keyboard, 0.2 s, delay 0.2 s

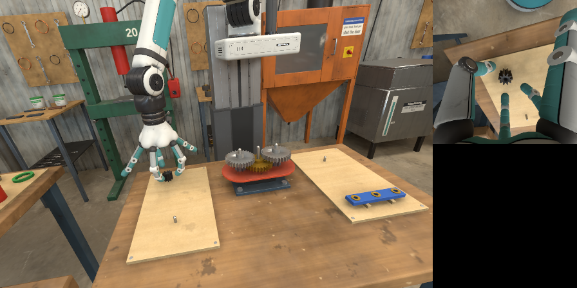R -178 312 508, 0 100 0, 50 0 -87, 65, tips 0 -40 147, 112 -37 130, 24 33 146, -23 33 147, -109 -35 133. Base. Camera 350, -4 43 90, 100 8 0

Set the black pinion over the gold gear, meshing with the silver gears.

> f2 x21 thumb 0 2 0 ring 1 -2 0
